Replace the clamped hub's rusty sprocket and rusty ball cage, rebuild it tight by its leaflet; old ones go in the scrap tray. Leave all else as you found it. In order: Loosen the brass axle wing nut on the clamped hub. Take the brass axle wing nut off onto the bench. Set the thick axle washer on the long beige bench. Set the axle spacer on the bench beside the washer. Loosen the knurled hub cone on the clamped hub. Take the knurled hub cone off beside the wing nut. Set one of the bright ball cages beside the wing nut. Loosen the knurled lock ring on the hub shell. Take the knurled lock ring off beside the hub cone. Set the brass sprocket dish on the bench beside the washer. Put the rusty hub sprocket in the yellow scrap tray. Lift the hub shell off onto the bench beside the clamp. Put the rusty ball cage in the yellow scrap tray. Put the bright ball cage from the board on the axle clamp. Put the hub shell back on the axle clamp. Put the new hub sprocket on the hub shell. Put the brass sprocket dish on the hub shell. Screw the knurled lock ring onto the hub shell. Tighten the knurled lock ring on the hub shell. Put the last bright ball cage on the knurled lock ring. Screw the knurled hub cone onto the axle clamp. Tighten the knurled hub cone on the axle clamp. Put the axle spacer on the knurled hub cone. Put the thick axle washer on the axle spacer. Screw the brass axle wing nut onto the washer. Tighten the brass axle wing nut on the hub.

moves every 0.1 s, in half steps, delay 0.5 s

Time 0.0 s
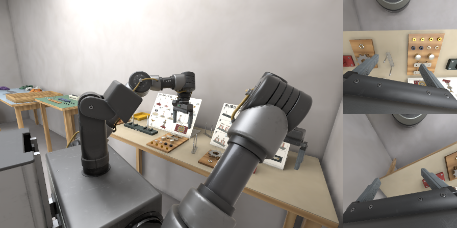C515 R599572386500600500433500575110e556513338 L520576480500600500433500575110e466517445

hold
R500498500 L500498500
R500490500e500492500 L500490500e500492500
R500482500e500480500 L500480500e500480500
R500470500e502470498 L500470500e498470502
R498464498e502464498 L498464498e498464502
R500454500e498458502 L500456500e502458498
R500446500e495454508 L500448500e505454492
R500442500e494452506 L500442500e509452489
R498446500e498452500 L498444500e505452492
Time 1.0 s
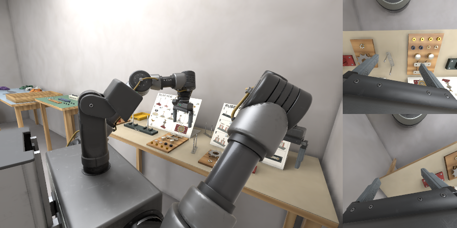C515 R599570386500600500433500574110e556511339 L520574480500600500433500575110e466515445

R500450500e500452498 L500448500e502452496
R500452500e500452500 L500452500e498452500
R500452500e500452500 L500454500e498452502
R500454500e500454500 L500454500e498452502
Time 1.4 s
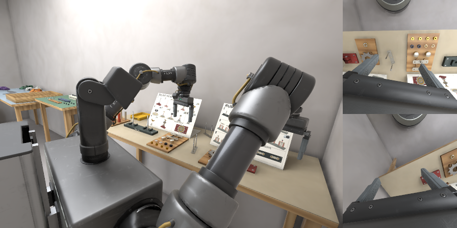C515 R599561386500600500433500574110e555503339 L520565480500600500433500575110e467507444

R500452500e500454500 L500452500e500452500
R500452500e500452500 L500452500e500452500
R500452500e500452498 L500452500e500452500
R500452500e500452498 L500452500e500452500
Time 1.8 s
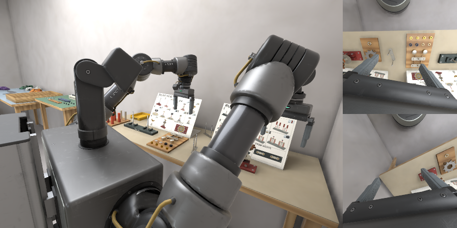C515 R598549386500600500433500575110e555490339 L519553480500600500433500575110e467494444

R500450500e500452498 L500450500e500452498
R500450500e500452500 L500452500e500452500
R500448500e498452498 L500448500e500452496
R500450500e500452498 L500450500e500452498
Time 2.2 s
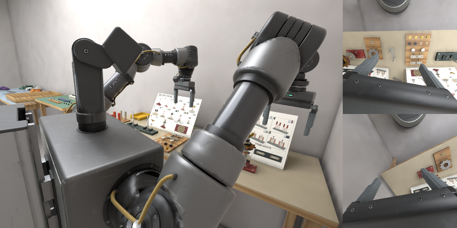C515 R598539386500600500433500575110e555480339 L520543480500600500433500575110e467484444

R500450500e500452498 L500450500e500450498
R500452500e500452500 L498454498e498452502
R500452500e500454500 L498454500e498452502
R500452500e500454500 L500452500e500454500
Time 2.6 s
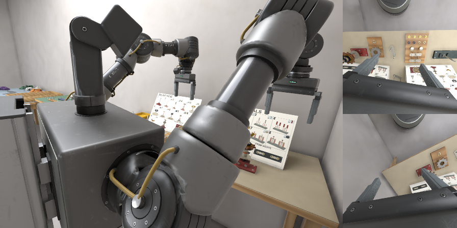C515 R598529386500600500433500575110e555470339 L520534480500600500433500575110e468474444

R500452500e500452500 L500452500e500452500
R500452500e500452500 L500450500e500452498
R500454500e500454500 L500452500e498452502
R500458500e502454496 L500458500e496454506
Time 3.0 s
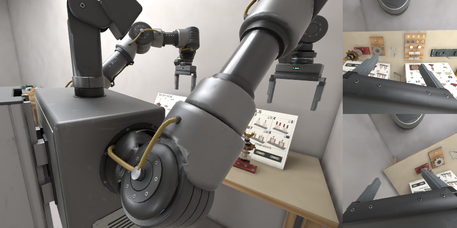C515 R598519386500600500433500575110e555461339 L520524480500600500433500575110e467464444

R500468500e507458491 L498470500e491460513
R500476500e505470492 L498478500e493472509
Re502486498 L500488500e498486504
R500496500
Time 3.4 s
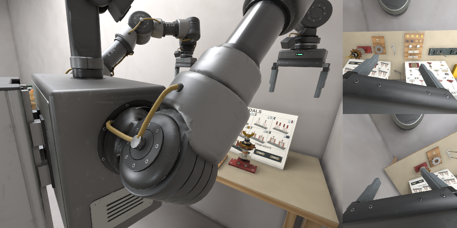C515 R598511386500600500433500575110e555453340 L520515480500600500433500575110e467457444

hold
hold
hold
hold
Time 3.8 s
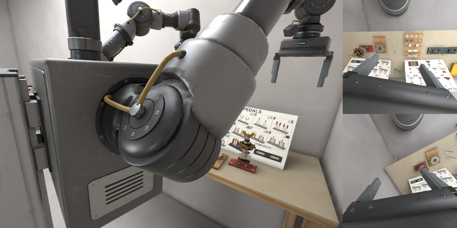C515 R598504386500600500433500574110e556445338 L519508480500600500433500575110e466449446

B500500503
B500500511
B500500524
L496500502 B500500537
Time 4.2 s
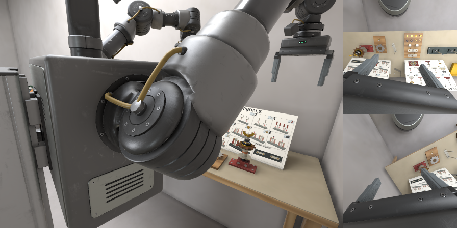C515 R599504386500600500433500575110e556445338 L520508480500600500433500575110e466449445

R494498506 B500500549
L492500505 B500500558
B500500566
R498498502 B500500574
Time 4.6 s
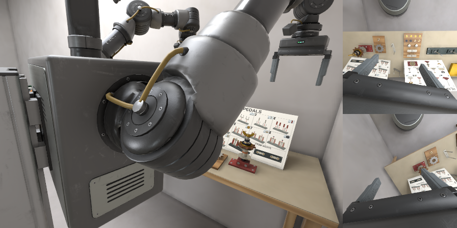C515 R598504388500600500432500573110e556445340 L517508481500600500432500573110e465449446

B500500578
L498498500 B500500580
B500500581
B500500580
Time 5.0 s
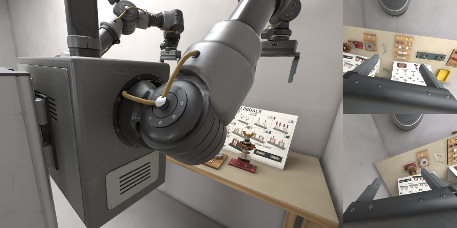C515 R589504410500600500422500563110e555445354 L495508490500600500422500563110e451449447

B500500576
B500500570
B500500564
B500500554
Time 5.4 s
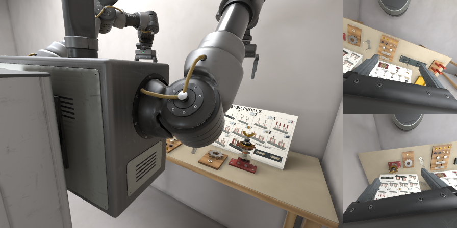C515 R569504440500600500410500543110e549445377 L460508497500600500410500544110e427448446

R502500498 L504498498 B500500543
R504500498 B500500531
R506500496 B500500519
L506500498 B501500507
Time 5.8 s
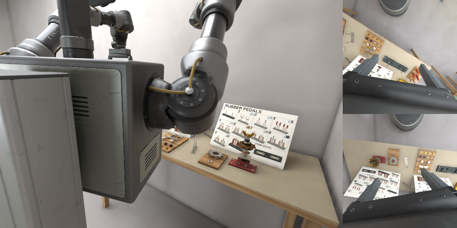C515 R544504464500600500403500523110e538445399 L426508496500600500403500523110e404448438

R506500498 B508500501
L504500500 B520500499
R502502504 B534500500
B545500500
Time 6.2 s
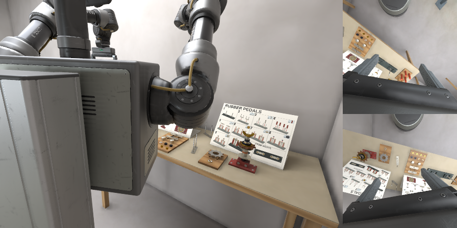C515 R529504474500600500401500512110e529445410 L408508493500600500401500512110e392448432

B554500500
B560500500
B562500501
B563500501
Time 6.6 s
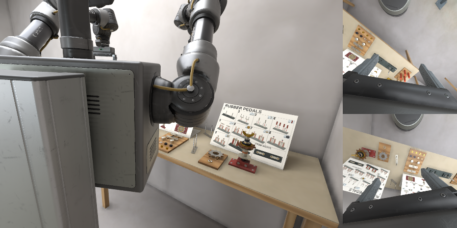C515 R530503480500600501401500511110e530445418 L408507498500600501401500511110e392448438

B560500500
B555500500
B548500500
B536500500
